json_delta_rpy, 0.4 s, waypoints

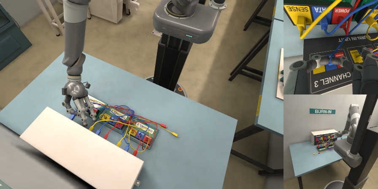R 663 -279 113, 68 22 -70, -5 97 25, 0, tips 0 -15 156, 30 95 176, 0 9 157, -30 95 176. Base. Camera 778 135 839, -44 -20 -87, -43 90 1

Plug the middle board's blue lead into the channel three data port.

{"arm": {"position": {"x": 27.5, "y": 4.2, "z": 1.0}, "rotation": {"roll": 0.4, "pitch": -0.1, "yaw": 0.5}, "thumb": {"thumb_x": 0.0, "thumb_y": 17.5, "thumb_z": -10.4}, "index": {"index_x": 0.0, "index_y": -1.0, "index_z": 0.0}, "middle": {"middle_x": 0.0, "middle_y": -26.9, "middle_z": -16.2}, "ring": {"ring_x": 0.0, "ring_y": -0.3, "ring_z": 0.1}}}
